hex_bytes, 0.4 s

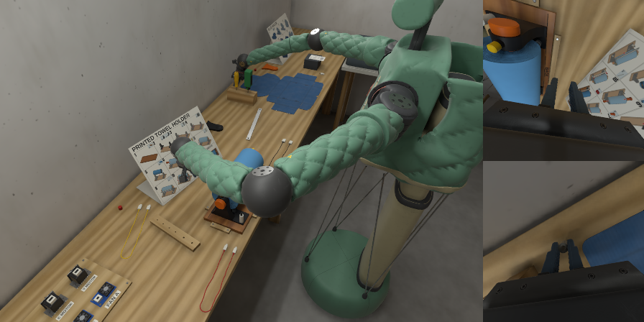R -43 1062 1991, -26 94 23, 66 0 75, 17. L -184 912 931, 15 94 31, -90 0 43, 23. Base. Camera 1098, 0 67 75, 100 1 0

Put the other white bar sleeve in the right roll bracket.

75F8A56EE8187FA7B2E5F806805804800800800C958007FF7FD
